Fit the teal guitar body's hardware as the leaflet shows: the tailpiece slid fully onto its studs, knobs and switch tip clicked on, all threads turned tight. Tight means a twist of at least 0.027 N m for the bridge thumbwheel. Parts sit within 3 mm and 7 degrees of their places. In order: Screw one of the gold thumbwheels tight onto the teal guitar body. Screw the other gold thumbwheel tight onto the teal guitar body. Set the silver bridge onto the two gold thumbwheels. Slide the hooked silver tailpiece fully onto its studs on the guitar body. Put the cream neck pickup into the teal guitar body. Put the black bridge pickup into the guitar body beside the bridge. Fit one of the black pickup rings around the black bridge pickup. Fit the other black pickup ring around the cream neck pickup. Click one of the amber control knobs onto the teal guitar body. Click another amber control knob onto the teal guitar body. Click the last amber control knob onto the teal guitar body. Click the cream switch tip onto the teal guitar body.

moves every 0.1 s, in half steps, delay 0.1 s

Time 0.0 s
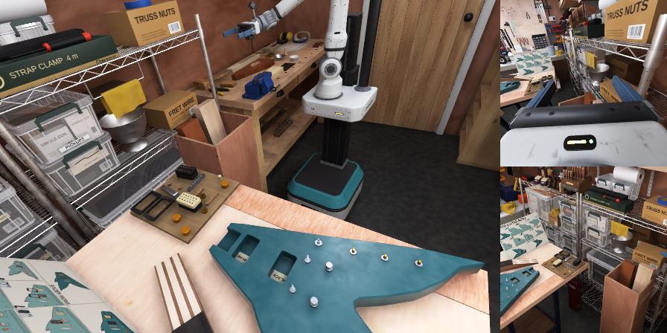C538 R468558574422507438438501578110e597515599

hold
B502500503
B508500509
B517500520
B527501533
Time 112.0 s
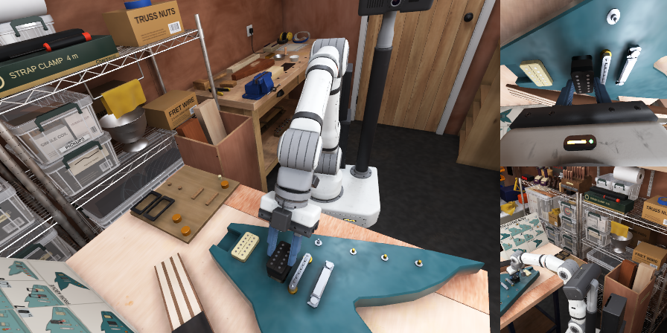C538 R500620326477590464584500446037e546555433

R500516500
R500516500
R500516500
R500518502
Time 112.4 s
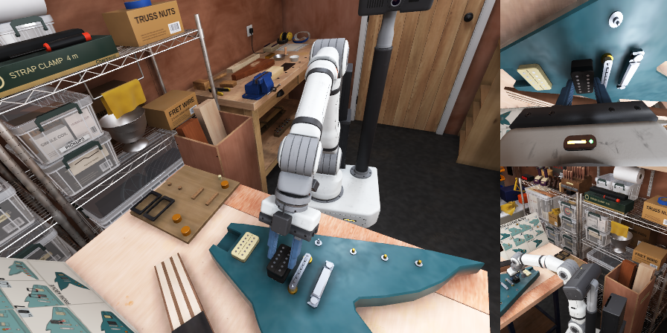C538 R500623326477590464584500446037e546555432

R500520502
R500518500
R500512500
hold
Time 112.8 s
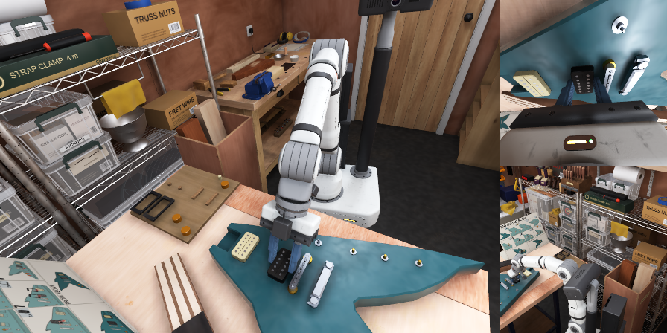C538 R500627326477590464584500446037e546555432

hold
R500502500500500500510
R500502500500500500509
hold
hold
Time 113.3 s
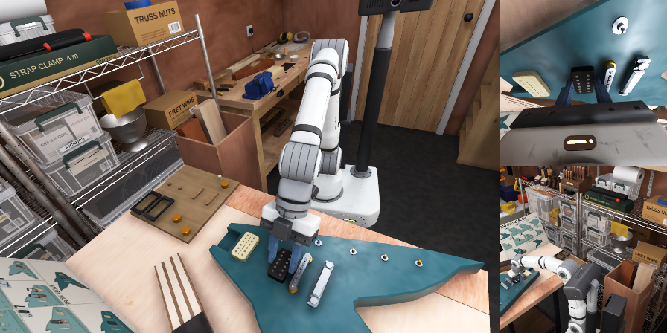C538 R500627326477590464584500446046e546555432

R500492500
R500476500
R500462500
R500456500
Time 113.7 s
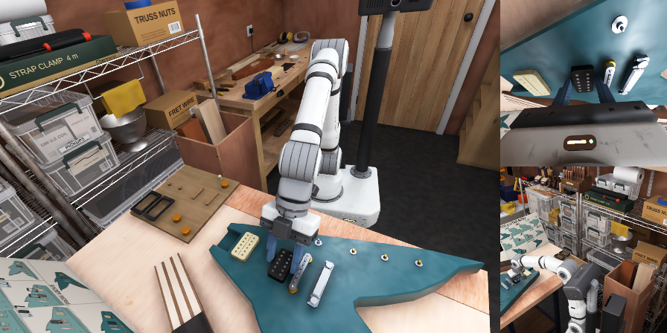C538 R500626326477590464584500446046e546555432

R500468500
R500482500
hold
hold
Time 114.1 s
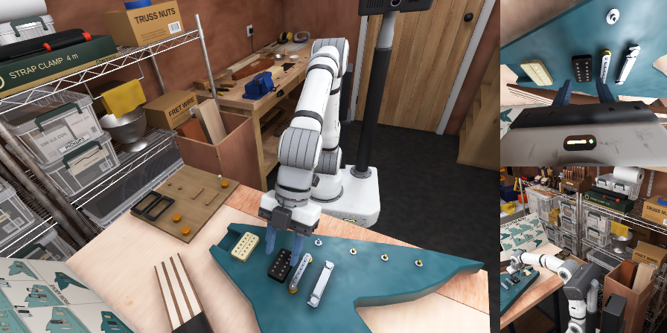C538 R500619326477590464584500446046e546555433

hold
R484488510500502500540
R464476523500500498540
R437476541505486497540
R419488552509470495540
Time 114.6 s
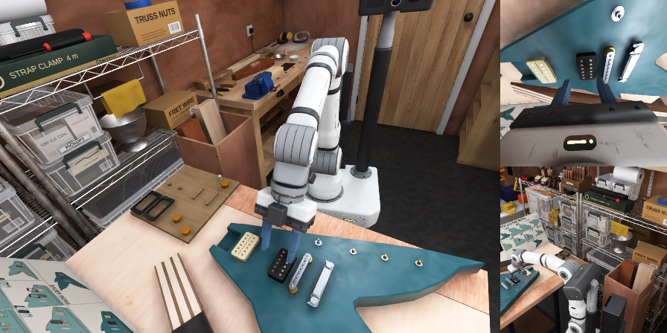C538 R497617328477590464584500446054e546555434

R408498557511456494540
R406502558513448494500
R406506560515444496500
R406508560514444498500
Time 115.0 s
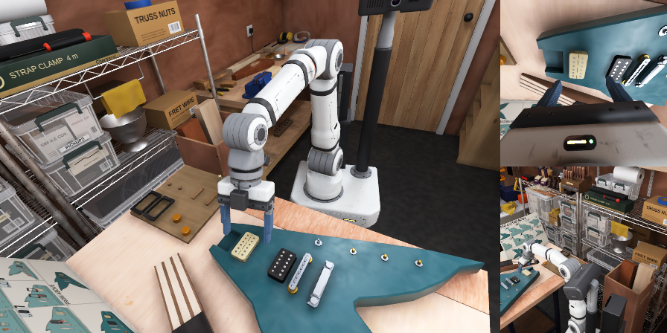C538 R480615339490594466595500470090e540556433

R405510562514444500500
R405512562516442500500
R403512562516442502500
R403514562516442504500
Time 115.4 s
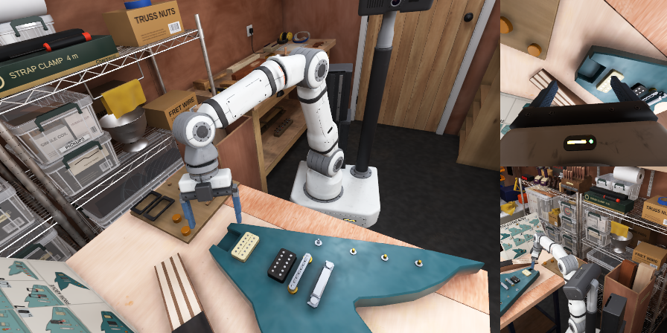C538 R459618353504597477599500514103e525560426

R405514562515440506500
R405516562515440508500
R406518560513440510500
R405520562511440510500
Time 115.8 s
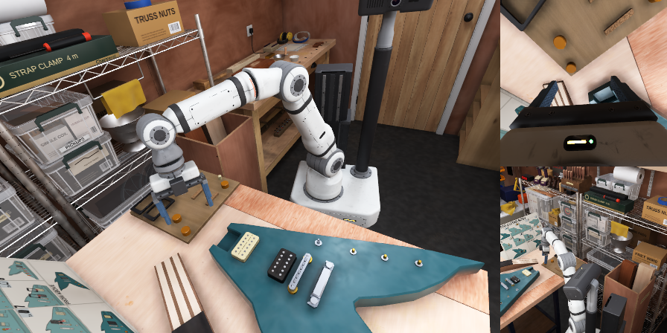C538 R440620366507599489585500552103e511566423

R405522562510440512500
R406524560510442512500
R417524554506456511500
R430526546505474509500
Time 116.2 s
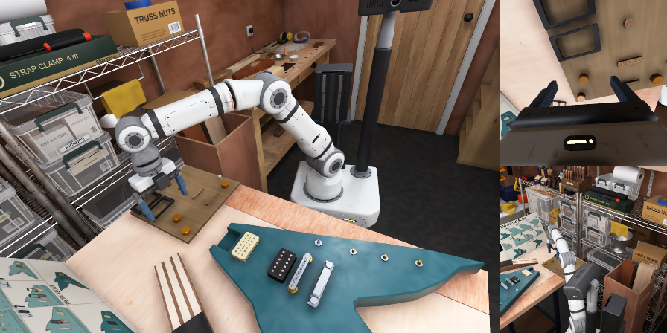C538 R423624376503600498561500579103e502571422

R450524533
R471520518
R487512508
hold
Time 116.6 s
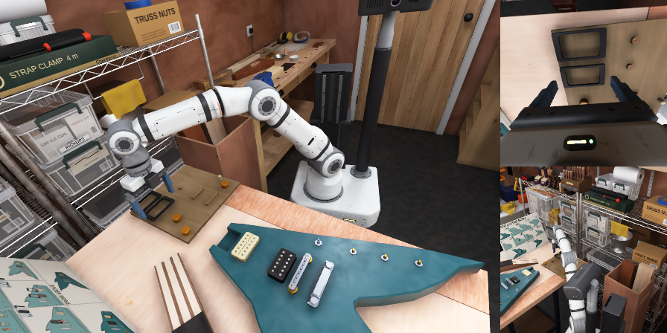C538 R412629384499600500551501586103e496575423

R500500500
hold
hold
R500514500
R498528500
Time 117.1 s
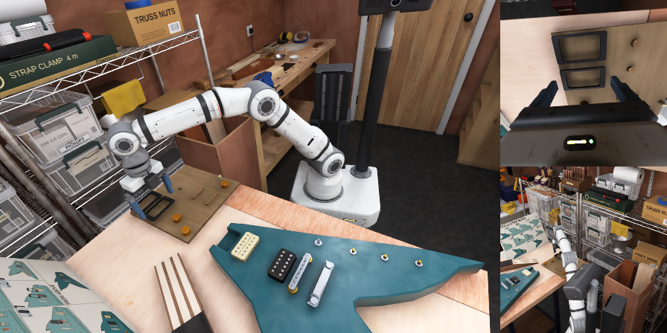C538 R412630384499600500552501586103e496575423

R498526500
R498512500
hold
hold
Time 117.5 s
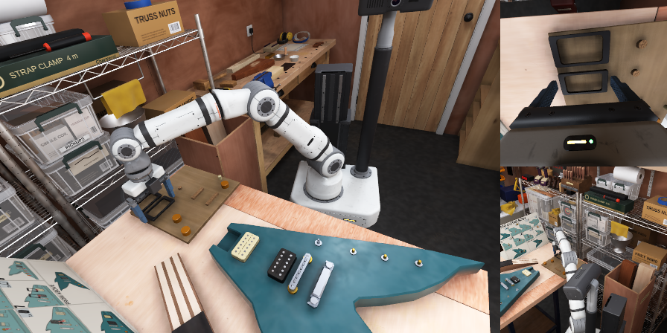C538 R411634384499600500552501586103e495575423

R500500500500500500484
hold
hold
hold
